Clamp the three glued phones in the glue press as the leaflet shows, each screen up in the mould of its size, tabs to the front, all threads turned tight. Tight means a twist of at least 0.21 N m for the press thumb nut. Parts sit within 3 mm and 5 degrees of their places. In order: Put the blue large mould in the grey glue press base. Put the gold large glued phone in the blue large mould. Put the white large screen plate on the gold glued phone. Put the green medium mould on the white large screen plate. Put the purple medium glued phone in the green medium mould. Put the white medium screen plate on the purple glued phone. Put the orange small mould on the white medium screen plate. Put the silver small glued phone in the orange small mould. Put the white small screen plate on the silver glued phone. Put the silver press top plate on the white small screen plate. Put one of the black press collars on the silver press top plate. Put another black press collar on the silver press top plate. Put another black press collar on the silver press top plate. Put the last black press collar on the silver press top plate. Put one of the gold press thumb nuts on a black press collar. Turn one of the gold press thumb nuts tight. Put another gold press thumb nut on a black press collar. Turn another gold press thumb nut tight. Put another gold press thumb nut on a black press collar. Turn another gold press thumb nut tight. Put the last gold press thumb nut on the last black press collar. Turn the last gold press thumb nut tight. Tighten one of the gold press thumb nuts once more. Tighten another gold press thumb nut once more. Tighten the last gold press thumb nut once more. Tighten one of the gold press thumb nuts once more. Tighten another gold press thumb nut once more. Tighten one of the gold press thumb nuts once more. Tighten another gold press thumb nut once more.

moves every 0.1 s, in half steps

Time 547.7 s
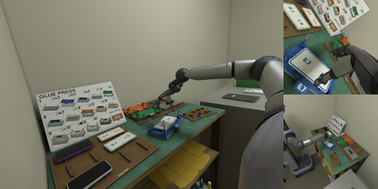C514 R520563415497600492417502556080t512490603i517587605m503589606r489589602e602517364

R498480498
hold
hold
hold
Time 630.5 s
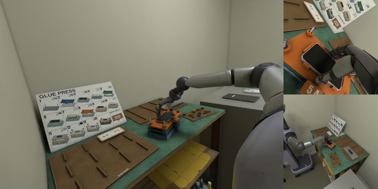C514 R520574415496600493417501556076t513495604i517584605m503583605r489584602e602523363

R470454495502502500500
R437454490500506500500
R407460487500510500500
R387466483500514500500
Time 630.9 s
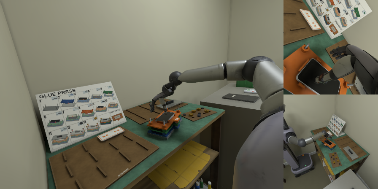C514 R508566414496600493419501559076t513495604i517584605m503583605r489584602e595517365

R381472482500514500500
R377478481502514500500e396460513
R379492482502514500500
R381514482500514502500
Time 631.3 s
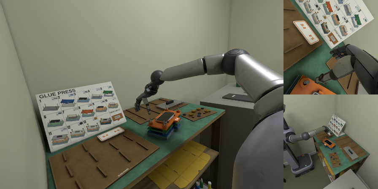C514 R487563411495600494425501566076t513495604i517584605m503583605r489584602e577509367

R381530482500514502500
R383540483500514502500
R383542483502512500500
R385542483502512500500e382528488
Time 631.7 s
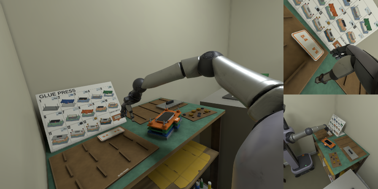C514 R469569409495600494430501571076t513495604i517584605m503583605r489584602e555508367

R387542483502512500500e385540483
R391540484502514502500
R405534485502512502500
R427524487
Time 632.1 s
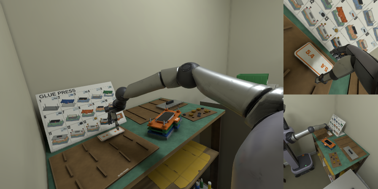C514 R448578406494600495436500577076t513495604i517584605m503583605r489584602e535516363

R455516490500504500500
hold
hold
R500498500
hold
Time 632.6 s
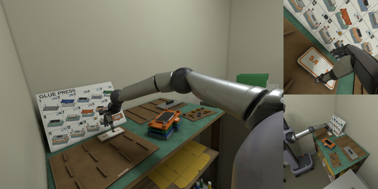C514 R444579405494600494437500578076t513495604i517584605m503583605r489584602e529519361

hold
hold
R500512498
R501526496502500502500
R501534496
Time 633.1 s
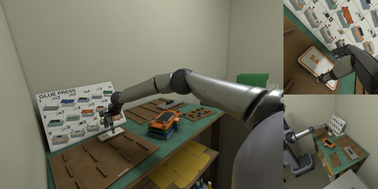C514 R444582405493600495437500578076t513495604i517584605m503583605r489584602e529520361

R501530496
R500526498
R500522498
R500514498
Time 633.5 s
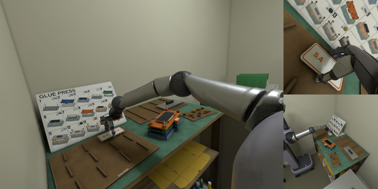C514 R444587405493600495437499578076t513495604i517584605m503583605r489584602e529522361

hold
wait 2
Rt500505500i500496500m500496500r500497500
Ri500495500m500495500r500496500
Rt500505500m500495500r500496500
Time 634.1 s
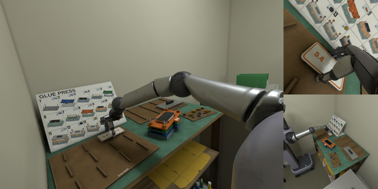C514 R444588405493600495437499578069t513499605i517580606m503580605r489581602e528522361

Rt500505500i500496500m500495500r500496500
Rt500505500i500496500m500495500r500496500
Rt500502500i500499500m500499500r500495500
Rt500506501i500498501m500499500r500495500
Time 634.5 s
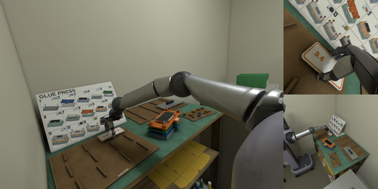C514 R444588405493600495437499578063t513501604i517577605m503577605r489577602e528522361

Rt500511501i500496501m500498500
R500494498t500513500i500495500r501499500
R504478499i500495500m500497500
R514458501t499511500
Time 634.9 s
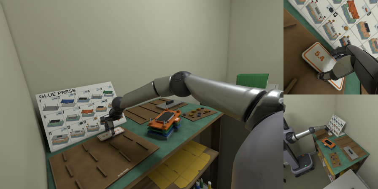C514 R444587405493600495437499578061t514503605i517577606m503577605r490577602e529522361

R546444504500496500500t499510500r500498500e554456518
R578440508500492500500e586448528
R601442513500488500500
R611444514500486500500
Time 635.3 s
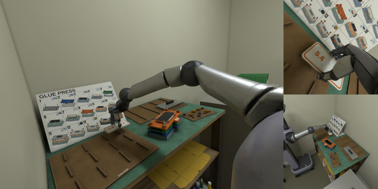C514 R453578407493600495435499576061t513503605i517577606m503577605r489577602e541513365

R615446515500486500500
R617446515498486500500
R617446514498488500500e623490508
R617450514500488498500e619500504
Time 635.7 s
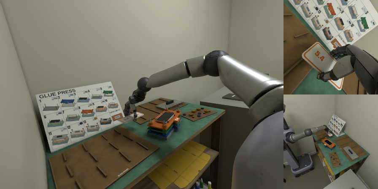C514 R473569410493600494429499570061t513503605i517577606m503577605r489577602e563508367

R617462514500486498500
R619478516500486500500
R623494517500486500500
R623504517500486500500
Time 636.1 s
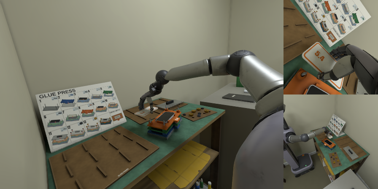C514 R497563413494600494423499563061t513503605i517577606m503577605r489577602e584511367

R619512516500486500500
R609518514498486498500
R580526509
R546530504
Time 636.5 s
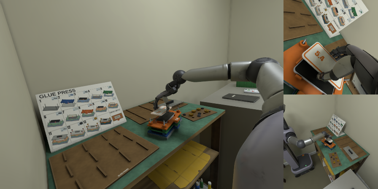C514 R517566416494600493418499557061t513503605i517577606m503577605r489577602e599519363

R518524501500498498500
hold
hold
hold
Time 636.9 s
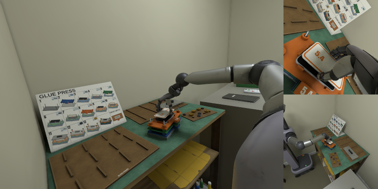C514 R519569417495600493417500556061t513503605i517577606m503577605r489577602e601521363

R498498498
R498500498
R501506494500498500500
R504514491500496500500
R504516491500496500500
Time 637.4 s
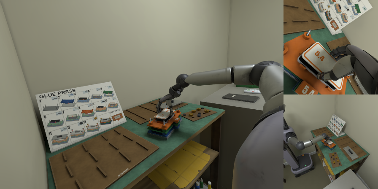C514 R520571416495600493417500556061t513503605i517577606m503577605r489577602e601521363

R501516492500496500500
R501514496e502512502
R501512496
R500508498
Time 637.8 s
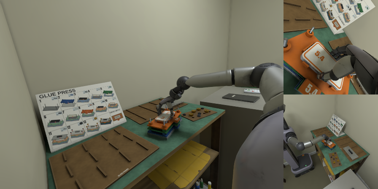C514 R520574415495600493416500554061t513503605i517577606m503577605r489577602e602523363

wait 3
Rt499505500i500497500m500498500r500499500
Rt500501500i500500501m500499500r500500501
Rt500499500i500502500m500502500r500502500
Rt500497500i500503500m500503500r500503500
Rt500496500i500504500m500504500r500504500
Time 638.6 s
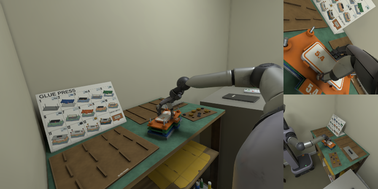C514 R520574415495600493416500554066t513501605i517579606m503579605r489579602e602523363

Rt500495500i500504500m500505500r500505500
Rt500496500
Rm500502500
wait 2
R498490498
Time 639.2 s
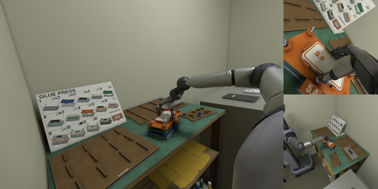C514 R520574415495600493416500554074t513496605i517583606m503583605r489583603e602523363

R498476498
R498456498
R498440498
R498438498
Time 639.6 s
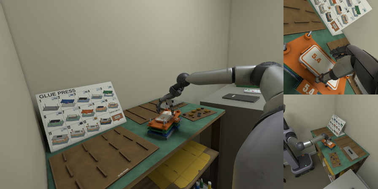C514 R520569415495600493416500554074t513496605i517583606m503583605r489583603e602522363

R498448498
R498466500
R500482498
hold
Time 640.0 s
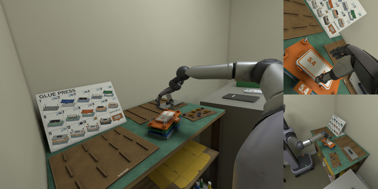C514 R520561415495600493416500554074t513496605i517583606m503583605r489583603e602519362

hold
R498498498
hold
B501497500
